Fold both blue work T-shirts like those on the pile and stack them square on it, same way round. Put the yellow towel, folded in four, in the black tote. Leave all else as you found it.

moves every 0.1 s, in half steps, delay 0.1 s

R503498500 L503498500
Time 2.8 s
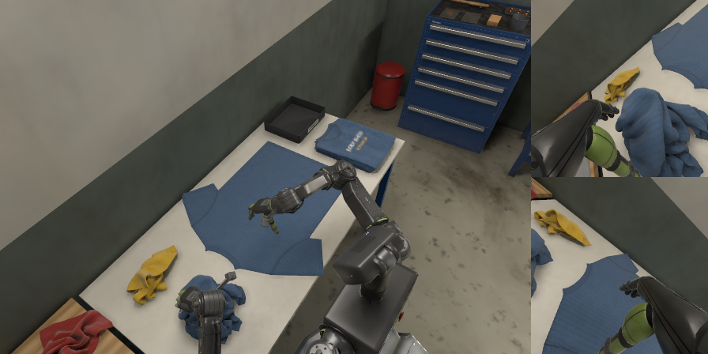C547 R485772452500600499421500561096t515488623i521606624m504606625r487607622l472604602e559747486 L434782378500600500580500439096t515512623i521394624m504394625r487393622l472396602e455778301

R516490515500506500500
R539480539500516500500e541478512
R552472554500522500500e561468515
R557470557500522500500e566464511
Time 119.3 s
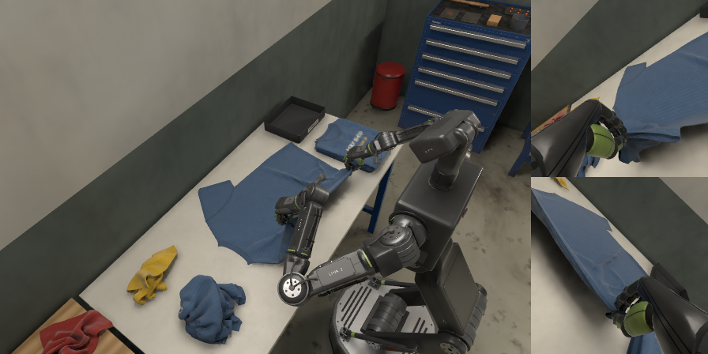C547 R584797543492600503408491537002t516541622i521558624m504560625r488556622l472558609e684742549 L509767454500600500589500454000t515458623i521445625m504446625r488449622l472447610e511747374

hold
hold
hold
hold
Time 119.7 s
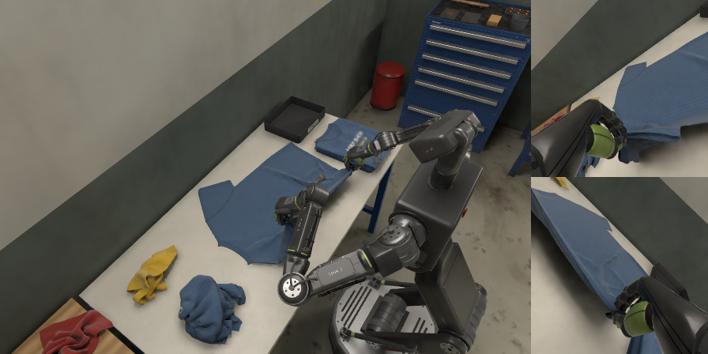C547 R584797543492600503408492537002t516541622i521558624m504560625r488556622l472558609e684742549 L509767454500600500589500454000t515458623i521445625m504446625r488449622l472447610e511747374

R502498499
hold
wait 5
R493498508498504497500 L490498510500506500500
R485498513496506491500 L479496523500512500500
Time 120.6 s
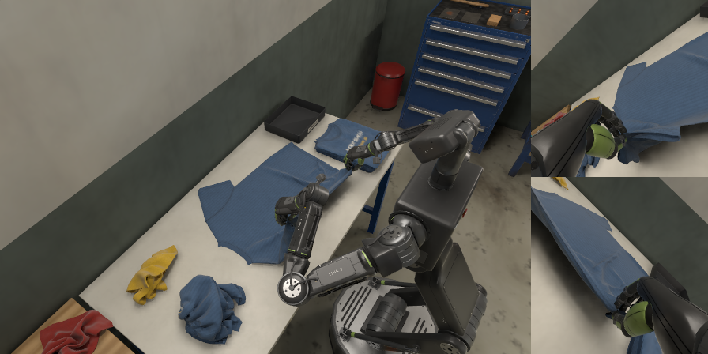C547 R584797543493600503408492538002t516541622i521558624m504560625r488556622l472558609e684742549 L509767454500600500589500454000t515458623i521445625m504446625r488449622l472447610e511747374

R479498515494508489500 L474496529500516500500
R481500514494508489500 L474498529500516500500e495492506
R481500514494506489500 L475498526501514502500
R484498512496506491500 L478498524503514500500
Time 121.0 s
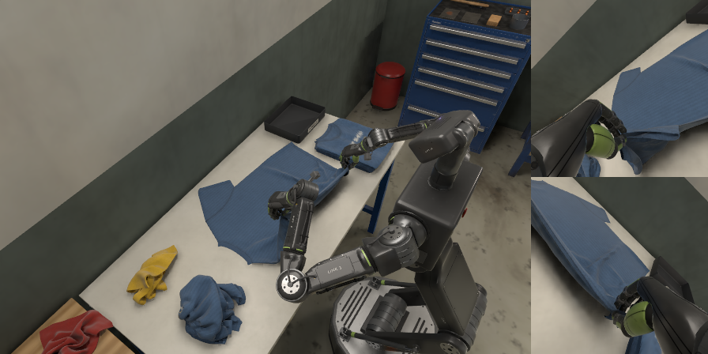C547 R580798547501600499410501543002t516541622i521558624m504560625r488556622l472558609e678747551 L503767461500600499583499444000t515458623i521445625m504446625r488449622l472447610e510746376

R487500510497506492500 L479508523502512499500
R490504507497506492500 L480518520499510498500
R489506506497504492500 L479524518499510498500
R489504506498504494500 L479526518499508498500
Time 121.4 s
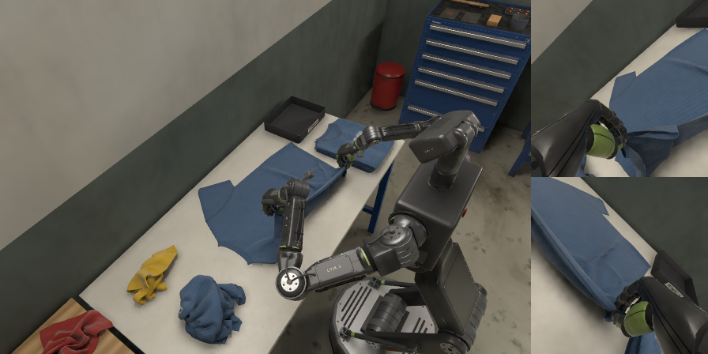C547 R577798549507600496412508547002t515541622i521558624m504560625r488556622l472558609e672751551 L498770466501600499578498437000t515458623i521445625m504446625r488449622l472447610e509747378

R492504506498504494500 L480524517499508498500
R493504508496504495500 L480522517499508498500
R493506508496504495500 L480524517499510498500
R492504506496504495500 L481524519499510498500
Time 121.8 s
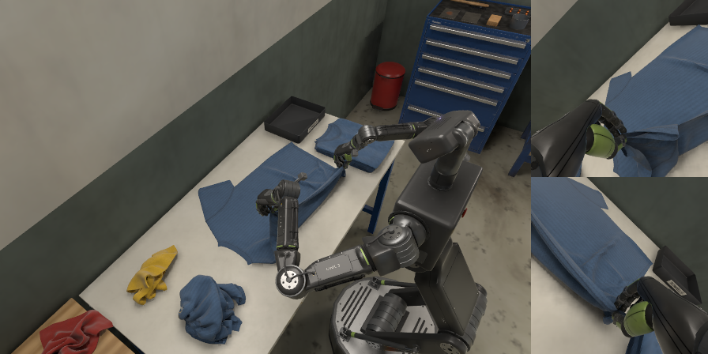C547 R575800551511599493414513549002t515541622i521558624m504560625r488556622l472558609e667753552 L493776470503600497574496432000t515458623i521445625m504446625r488449622l472447610e510749381

R492504506498504494500 L481524519499508498500
R490504507498504494500 L480524517499508498500
R490506507496504495500 L479524518499508498500
R492506506496504495500 L479524518497508500500
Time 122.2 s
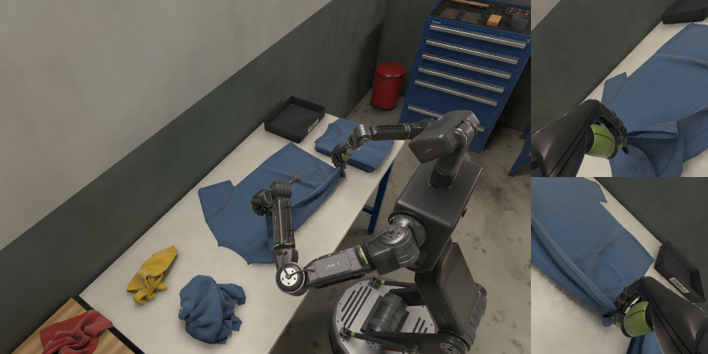C547 R573802552515598490416518551002t515541622i521558624m504560625r488556622l472558609e663755552 L488781474504600496569494428000t515458623i521445625m504446625r488449622l472447610e510751384

R492506506497504492500 L481524519497508500500
R493504508497504492500 L480522517500508500500
R492504506496504495500 L480522517500508500500
R492504506496504495500 L480524517499508498500
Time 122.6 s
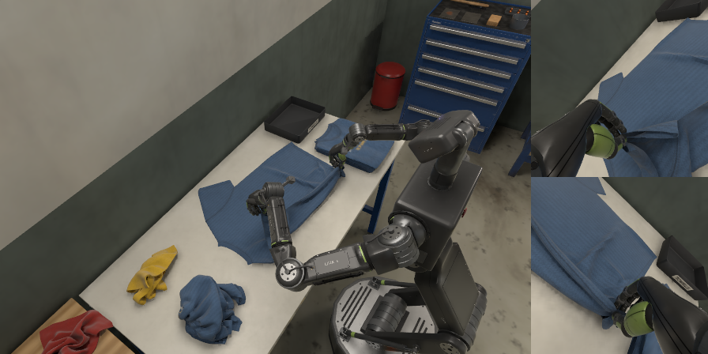C547 R571803554520597487419524553002t515541622i521558624m504560625r488556622l472558609e658756552 L484787479505600494564492424000t515458623i521445625m504446625r488449622l472447610e510752388

R492506506496502495500 L481524519499508498500
R492508506498502494500 L482524516500508500500
R492508506498502494500 L482524516501508502500
R492508506496502495500 L481526514501506502500
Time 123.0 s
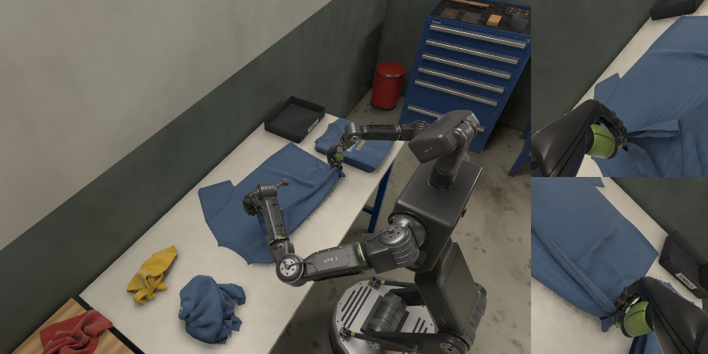C547 R569805556524596484421528554002t515541622i521558624m504560625r488556622l472558609e654758552 L479793483505600492559491420000t515458623i521445625m504446625r488449622l472447610e510753393

R494508505496502495500 L481526514500506500500
R492510503496502495500 L482526516500506500500
R492510506496502495500 L482526516501506502500
R492508506496502495500 L483526515501506502500
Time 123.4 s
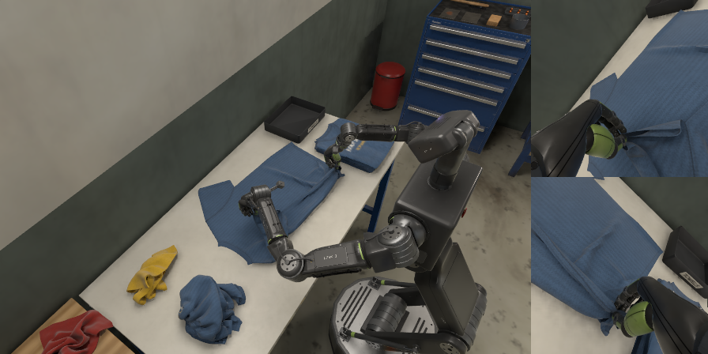C547 R568808557527594481423533554002t515541622i521558624m504560625r488556622l472558609e650759551 L475799486505600492555491417000t515458623i521444625m504446625r488449622l472447610e511755397

R494508505496502495500 L483526515500506500500
R494508505496502495500 L481524514500506500500
R494508505496502495500 L482524516501506502500
R492508503496502495500m500499500 L482526516501506502500
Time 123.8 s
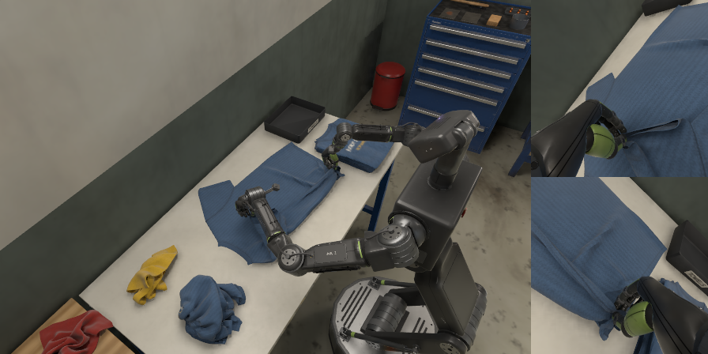C547 R566810558530593477425538555002t515541622i521558624m504560625r488556622l472558609e647759551 L471805490505600492551490415000t515458623i521444625m504446625r488449622l472447610e512756403

R492508506498502494500 L482526516500508500500
R492508506498502494500r500499500 L482522513500506500500
L490512507501504502500
R500500497 L498502501
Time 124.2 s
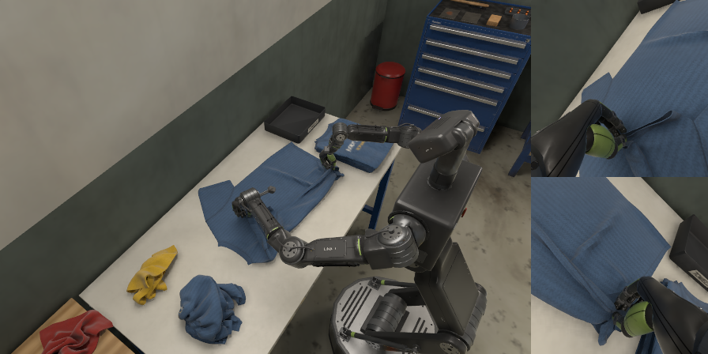C547 R564812560534591475428542555002t515541622i521558624m504560625r487555622l472558609e642760550 L467811493505600492547490412000t515458623i521445625m504446625r488449622l472447610e514756410

hold
hold
hold
hold
hold
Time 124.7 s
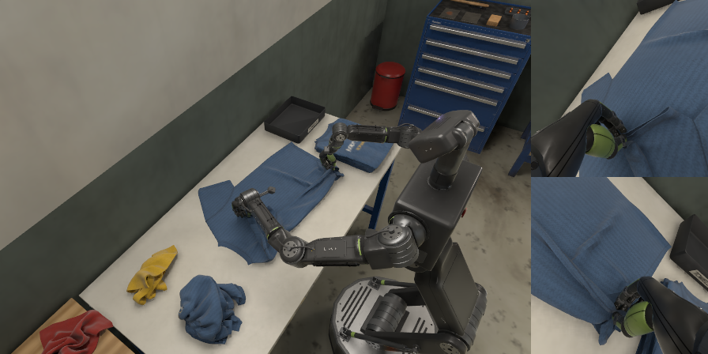C547 R564812559534591475428542555002t515541622i521558624m504560625r488555622l472558609e642760550 L466811494504600492547491412000t515458623i521445625m504446625r488449622l472447610e514756410

hold
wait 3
R504498502 L505500504
R508496504e504492505 L508500511500502500500
R510496503 L512500516
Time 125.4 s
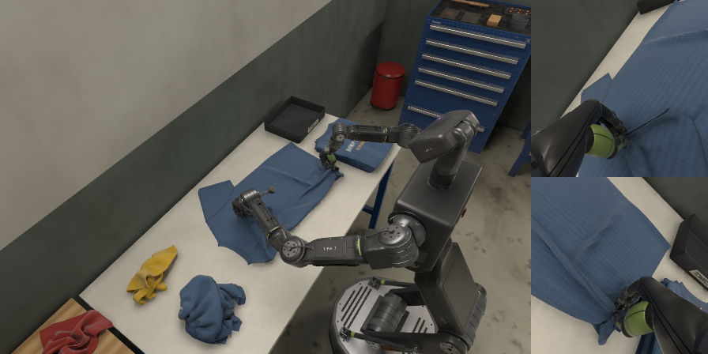C547 R565812560534591475428542555002t515541622i521558624m504560625r488555622l472558609e642760550 L467811494504600492546491412000t515458623i521444625m504446625r488449622l472447610e514756411

R510494503 L512498513500502500500
R511496504498500501500 L512500513502502499500
R509496506 L512500513502504499500
R508496504 L512500513
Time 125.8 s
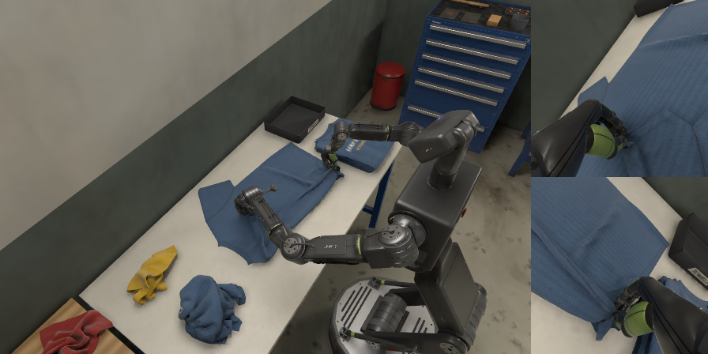C547 R567812561533591474427542554002t515541622i521558624m504560625r488555622l472558609e644759551 L469811498504600492545491411000t515458623i521444625m504446625r488449622l472447610e515756414

R510494503 L511498512501502502500
R510494503 L512500513501502502500
R510496503 L512502513500502500500
R508504504 L508506511
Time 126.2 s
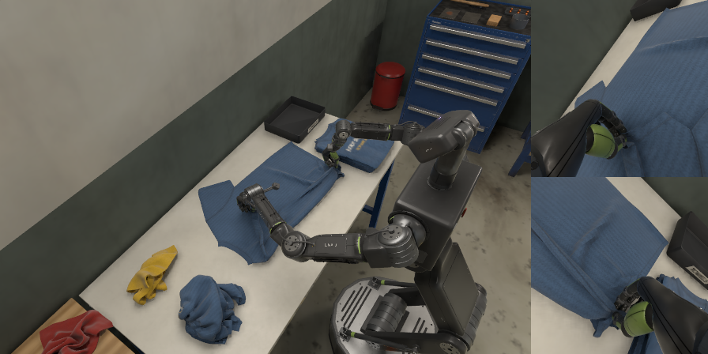C547 R568811562533591474427542554002t515541622i521558624m504560625r488555622l472558609e646758552 L472812501504600493543492410000t515458623i521444625m504446625r488449622l472447610e516757416

R505512504 L504510509
R503510500 L502508506
hold
L500498497
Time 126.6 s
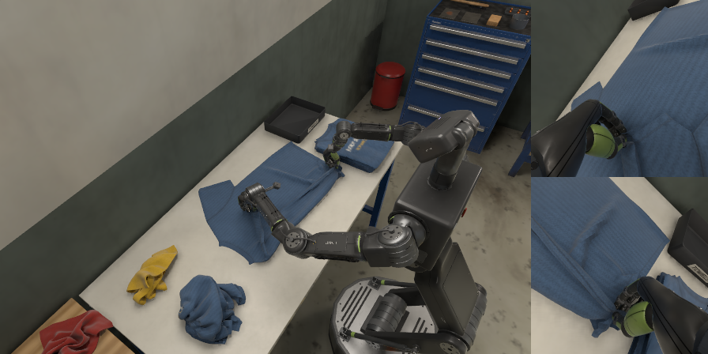C547 R569813563533591474427542554002t515541622i521558624m504560625r488555622l472558609e646759551 L472814504504600492543491410000t515458623i521444625m504446625r488449622l472447610e517757419

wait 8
R500496500 L500496497t501496499i500504499
R498496501503500500500 L499496498500502500500t500501500i500500499m500498500r500495500l500495500
R497496500504500502500t501500500i500498500r500502500l500501500 L500496500t500507501i500496500m500495500r500492500l500493500
R497496500502500503500t500492501i500504501m500503500r500507500l500507500 L501496502t500510501i500494500m500493500r500492499l500490500
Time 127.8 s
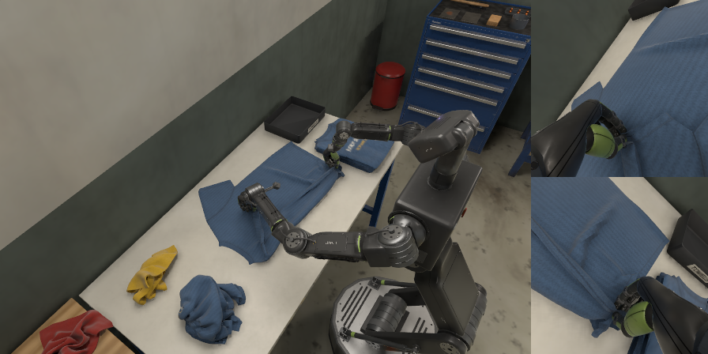C547 R569813563533591475427542555002t515541622i521558624m504560625r488555622l472558609e646759551 L472814504504600492542491410000t515458623i521444625m504445625r488449622l472447609e517757419

R498496501502500503500t500488502i500507501m500505500r500509500 L501494502t500512502i500492501m500492501r500491500l500494500
R497494500502500503500t499488502i500508501m500506500r500509500l500509500 L500494503t500508501m500494501r500492500l500493500
R499494498502500503500t499489501i500508500m500507500r500509500l500509500 Lt500507500i500494500m500494500r500491501l500492500
R497494500502500503500i500505500 L500496500m500495500r500494500
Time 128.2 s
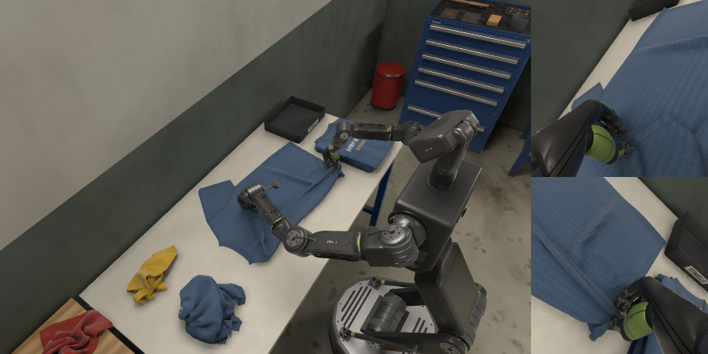C547 R568812564531592476427539555018t515531624i521564625m504564625r487563621l472565609e647759551 L471813504504600492542491410018t515470625i521437626m504437625r488438621l472437610e517756421

R496488501504500505500t500496500 L498490501501500502500i500496500l500495500
R493482500506500505500m500502500 L498482504504500502500t500502500r500498500l500497500
R492480503506500505500i500501500 L498480504505500504500m500499500
R492480503505500506500r500501500l500501500 L498480504505500504500t500502500i500499500m500499500r500498500
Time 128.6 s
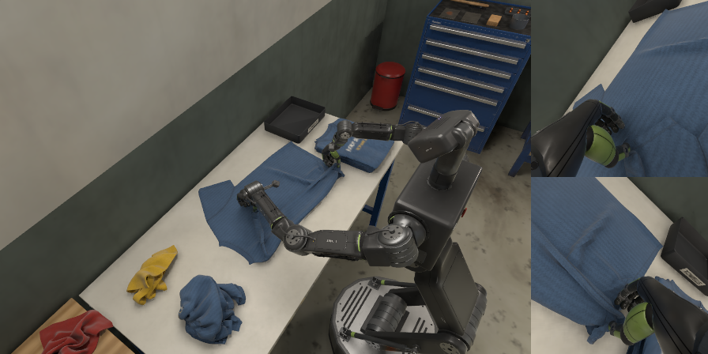C547 R567811565528594479425535556029t515525624i521569625m504569625r487569621l472571609e647758552 L471812506503600493542493410027t515474624i521432625m504432625r488432621l472430610e517755421

R492480503505500506500 L498480504507500502500m500499500r500499500
R491480502505500506500t500499500 L498480504507500502500t500502500i500498500m500498500r500499500l500499500e495490496
R491478502505500506500 L500482503505500504500i500499500
R491478502506500508500i500501500 L498478504504500502500i500499500r500499500l500499500
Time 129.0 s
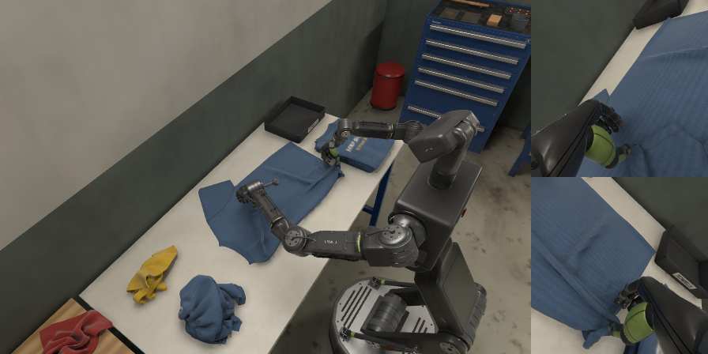C547 R565807566524595482424530557030t515524624i521569625m504570625r487570622l472572609e648757552 L470808507501600498542497409030t515475624i521431625m504431625r488430622l472429610e516755420

R485476503506500508500 L497474500503496500500
R482472506506500508500m500501500r500501500l500501500 L495470494503492500500l500499500
R478468507507500510500 L494466492501490502500
R476468505507500510500 L494466492500490500500t500501500i500499500
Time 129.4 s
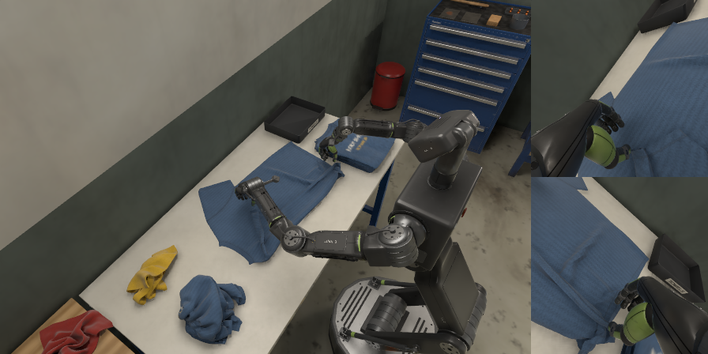C547 R561802567518597486422523559031t515524624i521570625m504570625r487571622l472572609e648756552 L469803508500600500545500411031t515476624i521430626m504430625r488429622l472428610e515753418

R478468504507500510500 L494466492500490500500
R479468505507500510500t500499500 L494468492500490500500m500499500r500499500l500499500
R478468507507500510500 L497466492500490500500
R476468505509500508500i500501500m500501500l500501500 L495466494500490500500
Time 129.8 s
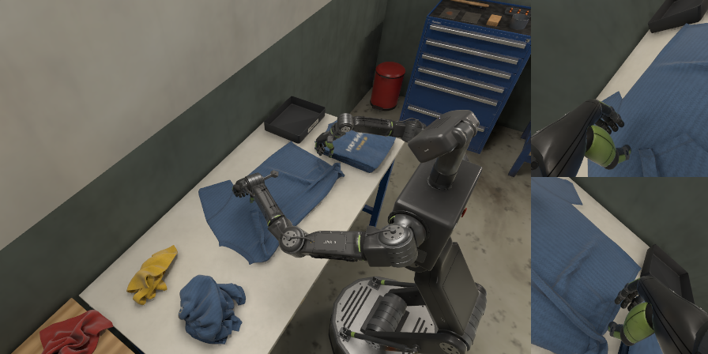C547 R556796569511599492421514560032t515523624i521570625m504571625r487571622l472573609e646755553 L468796506499600500551500414033t515477624i521429626m504430625r488429622l472427610e513751417

R478468504509500508500 L495466494500490500500
R478470504507500510500r500501500 L495468494500490500500t500501500
R478468507507500510500 L496468491500490500500
R480470507507500510500 L497468492500490500500
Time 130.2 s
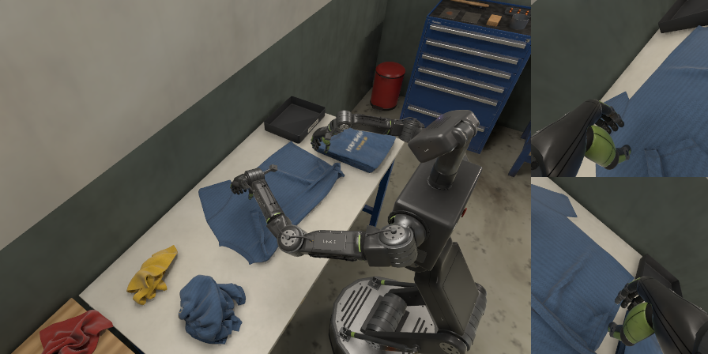C547 R551790571505600497420505560033t514523624i521571625m504572625r487571622l472574609e643754553 L466790506499600500558500418033t515477624i521429626m504429625r488428622l472427610e512748416

R488480501 L498480494
R496492498
hold
hold
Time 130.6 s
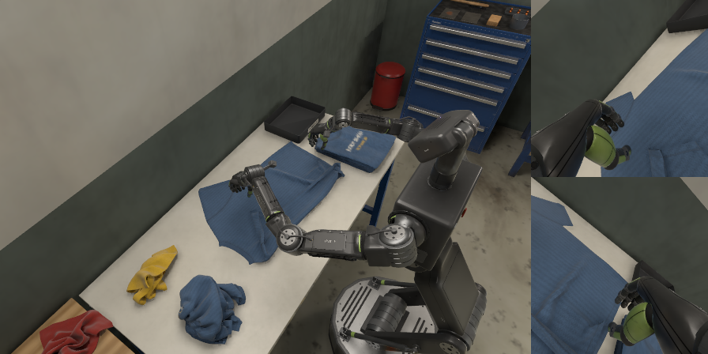C547 R547786572500600500420500560033t514523624i521571625m504572625r487572622l472574609e642754553 L466786505499600500561500421034t515478624i521429626m504429625r488428622l472427610e511747416

hold
B505500500
B513499500
B523498500
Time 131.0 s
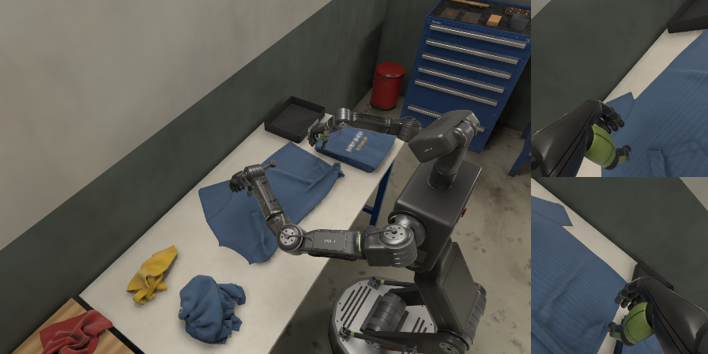C547 R547785572500600500420500560033t514523624i521571625m504572625r487572622l472574609e641754554 L465785505499600500561500421034t515478624i521429626m504429625r488428622l472427610e511747416

B531497500
B539496500
B545495500
B549495500
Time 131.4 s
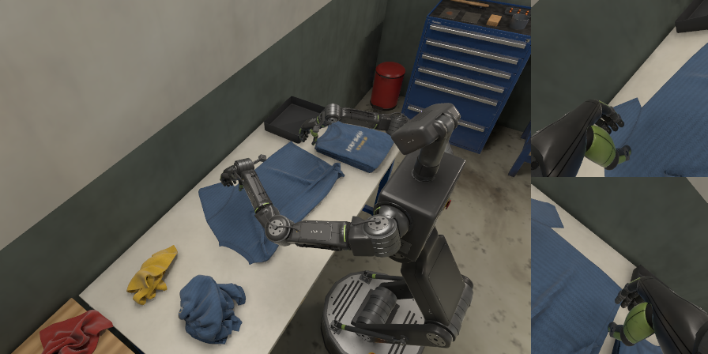C547 R536786583500600500420500560033t514523624i521571625m504572625r487572622l472574609e631754562 L454786515500600500561500421034t515478624i521429626m504429625r488428622l472427610e502747426

B551495500
B551495500
B549495500
B547495500
